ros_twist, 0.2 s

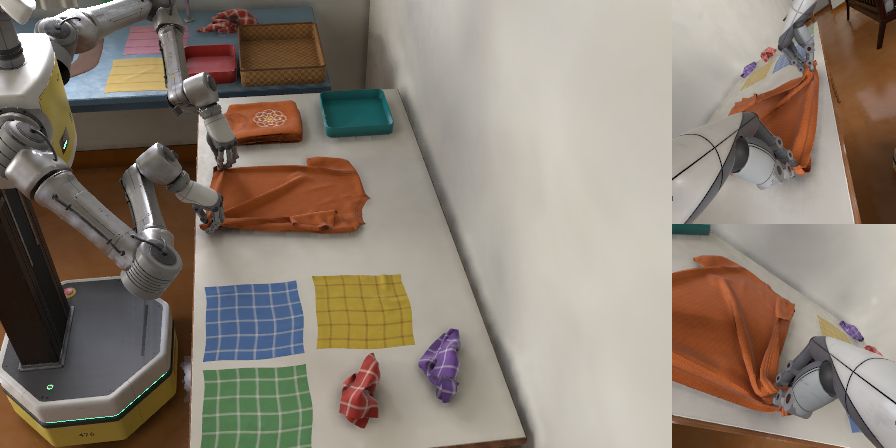R 465 -122 38, 0 0 -100, 96 -27 0, 0, tips 17 40 135, 25 55 136, 6 54 136, -11 51 131. L 498 140 30, 0 0 -100, -49 87 0, 0, tips 18 -45 134, 27 -54 136, 5 -53 135, -11 -51 131. Base. Camera 590 -1510 1288, 11 73 -68, 99 -14 2

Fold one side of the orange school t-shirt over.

right_twist: {linear: {x: -0.022, y: 0.058, z: 0.045}, angular: {x: 0.00, y: 0.00, z: -0.07}}
right_gripper: {position: 0.000}
right_thumb: {thumb_x: 0.000, thumb_y: 0.000, thumb_z: 0.000}
right_index: {index_x: 0.000, index_y: 0.000, index_z: 0.000}
right_middle: {middle_x: 0.000, middle_y: 0.000, middle_z: 0.000}
right_ring: {ring_x: 0.000, ring_y: 0.000, ring_z: 0.000}
left_twist: {linear: {x: -0.013, y: 0.005, z: -0.003}, angular: {x: 0.00, y: 0.00, z: 0.00}}
left_gripper: {position: 0.000}
left_thumb: {thumb_x: 0.000, thumb_y: 0.000, thumb_z: 0.000}
left_index: {index_x: 0.000, index_y: 0.000, index_z: 0.000}
left_middle: {middle_x: 0.000, middle_y: 0.000, middle_z: 0.000}
left_ring: {ring_x: 0.000, ring_y: 0.000, ring_z: 0.000}
cmd_vel: {linear: {x: 0.000, y: 0.000}, angular: {z: 0.00}}
